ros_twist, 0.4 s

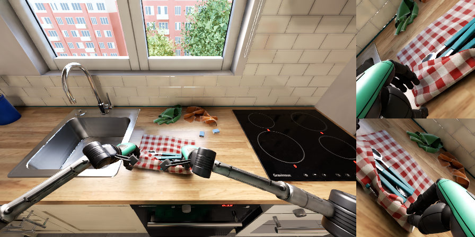R 398 -32 207, 3 4 -100, 99 13 3, 0, tips 15 39 125, 23 49 125, 5 50 126, -13 47 121, -28 49 110. L 429 198 184, 1 -3 -100, -98 21 -1, 43, tips 15 -18 124, 21 -76 125, 4 -76 125, -12 -77 122, -28 -79 110. Base. Head 0 39. Camera 91 0 713, 77 0 -64, 0 -100 0

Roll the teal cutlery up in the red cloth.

right_twist: {linear: {x: 0.010, y: 0.000, z: -0.003}, angular: {x: -0.01, y: 0.04, z: 0.00}}
right_gripper: {position: 0.000}
right_thumb: {thumb_x: 0.000, thumb_y: 0.000, thumb_z: 0.000}
right_index: {index_x: 0.000, index_y: 0.000, index_z: 0.000}
right_middle: {middle_x: 0.000, middle_y: 0.000, middle_z: 0.000}
right_ring: {ring_x: 0.000, ring_y: 0.000, ring_z: 0.000}
right_little: {little_x: 0.000, little_y: 0.000, little_z: 0.000}
left_twist: {linear: {x: -0.001, y: -0.002, z: -0.010}, angular: {x: 0.00, y: 0.00, z: 0.00}}
left_gripper: {position: 0.044}
left_thumb: {thumb_x: 0.000, thumb_y: 0.000, thumb_z: 0.000}
left_index: {index_x: 0.000, index_y: 0.000, index_z: 0.000}
left_middle: {middle_x: 0.000, middle_y: 0.000, middle_z: 0.000}
left_ring: {ring_x: 0.000, ring_y: 0.000, ring_z: 0.000}
left_little: {little_x: 0.000, little_y: 0.000, little_z: 0.000}
cmd_vel: {linear: {x: 0.000, y: 0.000}, angular: {z: 0.000}}
head: {pan: 0.00, tilt: 0.00}
